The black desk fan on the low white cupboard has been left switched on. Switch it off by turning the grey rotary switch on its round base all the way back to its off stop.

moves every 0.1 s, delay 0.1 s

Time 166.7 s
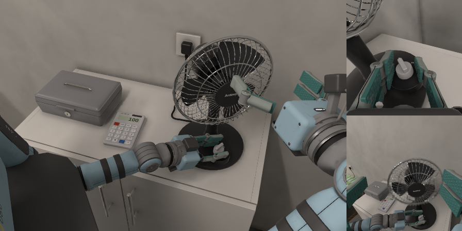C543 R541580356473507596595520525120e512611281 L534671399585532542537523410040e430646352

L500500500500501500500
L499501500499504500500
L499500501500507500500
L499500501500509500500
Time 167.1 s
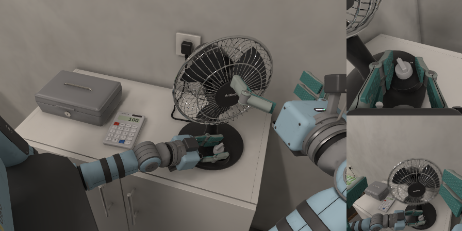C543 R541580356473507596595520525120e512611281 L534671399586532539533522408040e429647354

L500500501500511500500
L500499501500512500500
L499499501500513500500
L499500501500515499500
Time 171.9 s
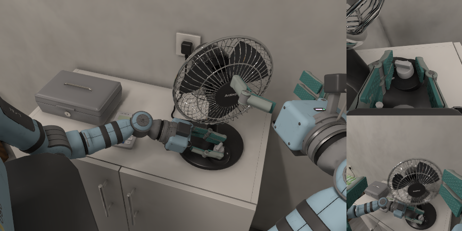C543 R541580356473507596595520525120e512611281 L533671401595532492485522404041e427644375

L500500500500500500489
hold
hold
hold
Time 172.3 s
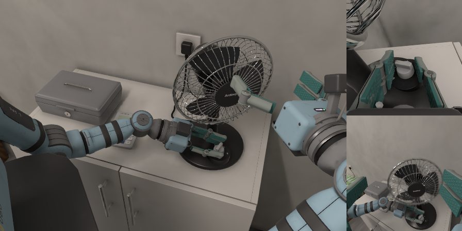C543 R541580356473507596595520525120e512611281 L533671401595532492485522404032e427644376

hold
L500500499500495500496
L500500499500490500500
L500501498500487500500
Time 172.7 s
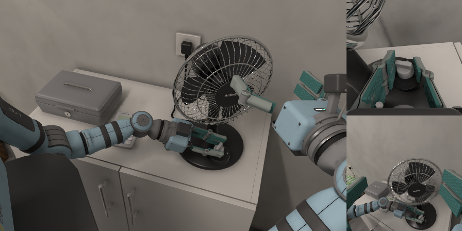C543 R541580356473507596595520525120e512611281 L533671401595532495488522403032e427644374

L500501498500485500500
L500501498500485500500
L500500498500486499500
L500500498500488499500
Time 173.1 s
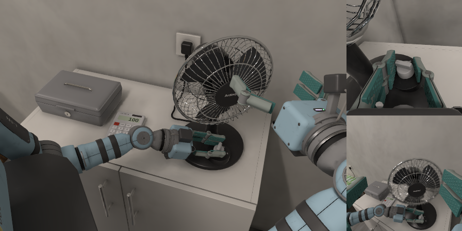C543 R541580355473507596595520525120e512611281 L533671400593532517511522403032e426647364

L500500498500489500500
L500500498501490500500
L500500498501491500500
L500500498500493500500
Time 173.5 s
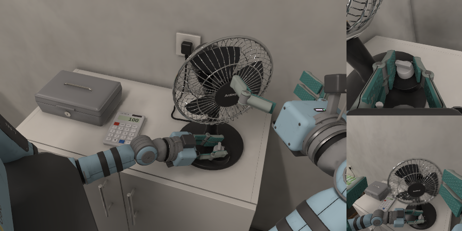C543 R541580356473507596595520525120e512611281 L534671400587532537531522408032e429647354

L500500498500496500500
hold
hold
L500500499
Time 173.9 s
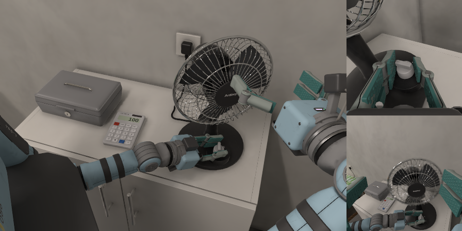C543 R541580356473507596595520525120e512611281 L534671400585532542537522410032e429646352

hold
hold
hold
hold
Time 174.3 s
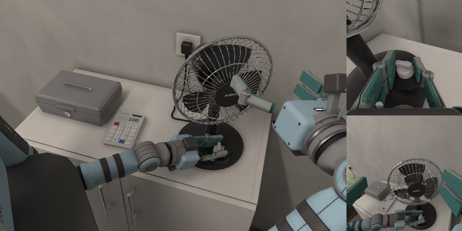C543 R541580356473507596595520525120e512611281 L534671400585532542536522410032e429646352

hold
hold
hold
hold
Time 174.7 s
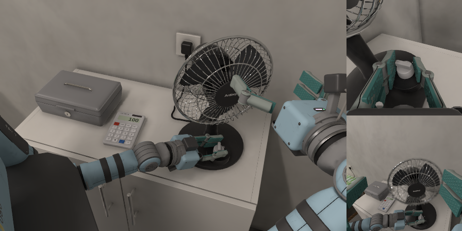C543 R541580356473507596595520525120e512611281 L534671400585532542536522409032e429646352

hold
hold
hold
hold
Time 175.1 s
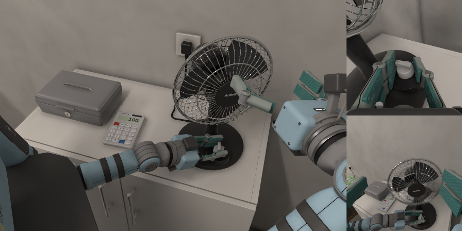C543 R541580356473507596595520525120e512611281 L534671400585532542536522409032e429646352

hold
hold
hold
hold
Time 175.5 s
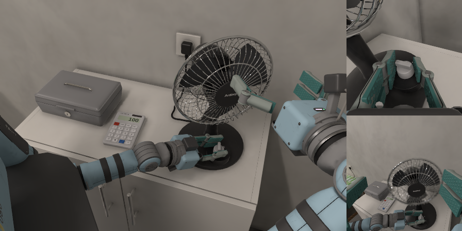C543 R541580356473507596595520525120e512611281 L534671400585532542536522409032e429646352

hold
hold
hold
hold
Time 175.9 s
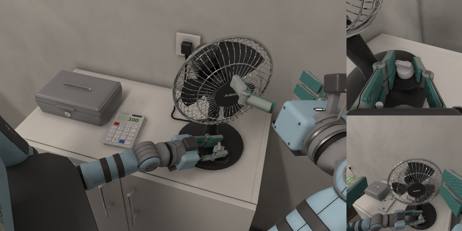C543 R541580356473507596595520525120e512611281 L534671400585532542536522409032e429646352

hold
hold
hold
hold
